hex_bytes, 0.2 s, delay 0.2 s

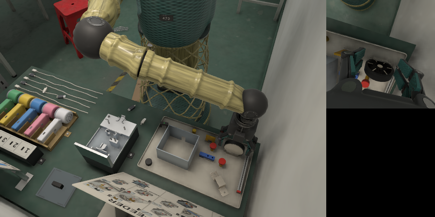R 229 769 420, 0 100 0, 91 0 -42, 86. Base. Camera 815, -3 79 61, 100 4 0

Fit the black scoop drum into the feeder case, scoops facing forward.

8008008008017FB7F76C0800800800
